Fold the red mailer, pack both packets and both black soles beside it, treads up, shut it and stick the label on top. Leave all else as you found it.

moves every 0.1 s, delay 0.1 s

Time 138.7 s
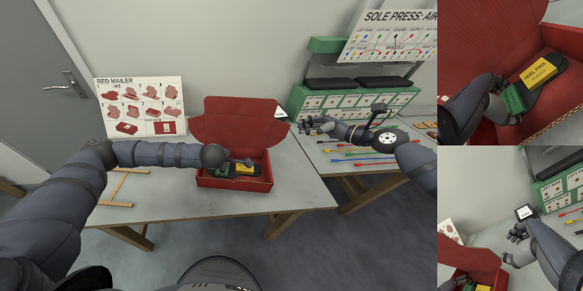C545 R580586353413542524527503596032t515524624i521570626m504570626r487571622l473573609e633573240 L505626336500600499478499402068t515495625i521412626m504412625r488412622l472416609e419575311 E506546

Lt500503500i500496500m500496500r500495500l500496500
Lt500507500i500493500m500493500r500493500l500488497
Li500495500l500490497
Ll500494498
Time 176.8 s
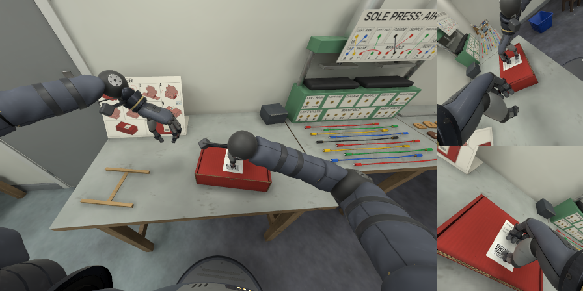C545 R514611334500600499514501599028t515525624i521567625m504568625r487569621l472572609e586586292 L453589343502600493400502496028t515475624i521432625m504432625r488431621l473429609e379537287 E506546

Ri501502501 L500501501
L500501502
Rm500501500
hold
hold
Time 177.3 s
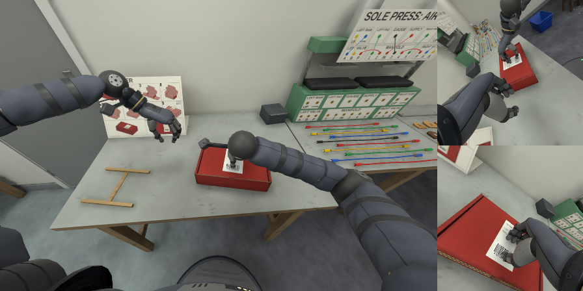C545 R514611334500600499514501599028t515525624i521568625m504569625r487569621l472572609e586586292 L453590343502600493400502496028t515475624i521432625m504432625r488431621l473429609e380537287 E506546

R502486496499499500500i500503501
R506469493499498500500t500497500i500506501m500502500r500503500l500502500e508480506
R522466493502494500500i500503500e530465500
R538475493504490500500t500496500i500502499m500503500r500504500l500503500e550470484
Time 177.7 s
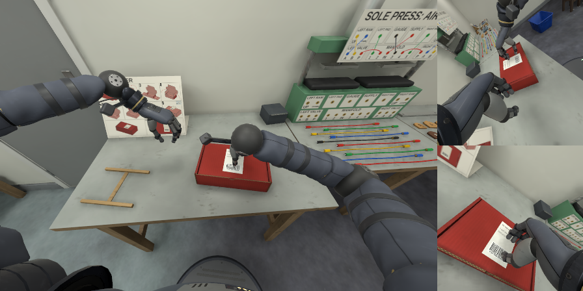C545 R516603332500600499511501599032t515524624i521572626m504570625r487571621l472573609e588583293 L453590343502600493400502496028t515475624i521432625m504432625r488431621l473429609e380537287 E506546

R549482493504487501500t500497500i500502499m500504500r500503500l500503500e559482468
R552486493504486501500t500497500m500504500r500503500l500504500
R552488494505486501500t500496500i500504500m500504500r500504500l500504500
R551488494505486501500t500496500m500503500r500504500l500504500
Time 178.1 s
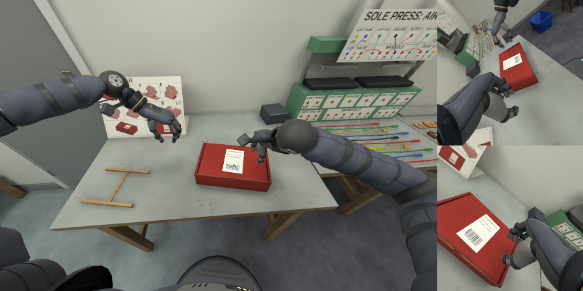C545 R536596329499600506492494600039t515520624i521574625m504574625r487575621l472577609e610573281 L453590343502600493400502496028t515475624i521432625m504432625r488431621l473429609e379537287 E506546

R552488494505486501500t500495500i500504500m500504500r500504500l500504500
R552489494505486501500i500503500r500503500l500503500
R552489494505486501500t500495500i500505500m500505500r500504500l500504500
R549489495504487501500
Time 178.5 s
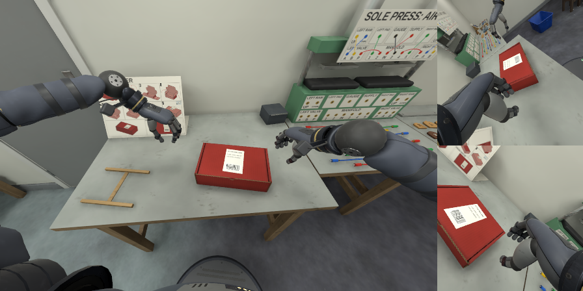C545 R559591326495599513472486595049t515515624i521579625m504579625r487579621l472581609e630567255 L453590343502600493400502496028t515475624i521432625m504432625r488431621l473429609e379537287 E506546

R531493497503492501500
Rr500501500
hold
R499500501
